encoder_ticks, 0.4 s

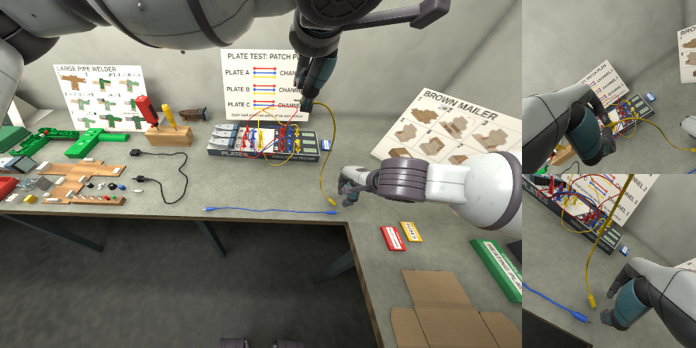R joints 122 72 -117 137 38 -66 79, 555 -272 834, -6 -5 -100, 100 0 -6, 15, tips 21 33 153, 23 83 155, 8 55 93. L joints 133 25 -82 124 67 -100 92, 594 -77 1150, 7 4 -100, -100 5 -7, 0, tips 24 -44 132, 27 -68 135, 9 -55 79. Torso joints 408. Base. Camera 221 3 1354, 63 3 -78, 4 -100 0
3439,2864,722,3602,2476,1299,2948,15,21,33,153,23,83,155,8,55,93,3564,2329,1115,3459,2811,906,3092,0,24,-44,132,27,-68,135,9,-55,79,408,0,0,2048

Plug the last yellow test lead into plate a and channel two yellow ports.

3401,2765,741,3597,2478,1145,3108,15,21,33,153,23,82,155,8,55,93,3568,2329,1122,3455,2818,903,3087,0,26,-54,127,29,-56,128,9,-55,79,407,0,0,2048
